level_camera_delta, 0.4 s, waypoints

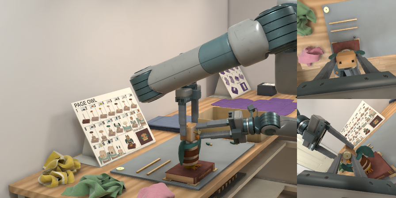R 187 490 1727, -95 16 28, 27 87 42, 41. L 143 485 1739, 1 100 0, 52 0 85, 88. Base. Camera 680, -1 20 98, 100 3 0

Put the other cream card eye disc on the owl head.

R508499497500500500505 L498458496 B500500500
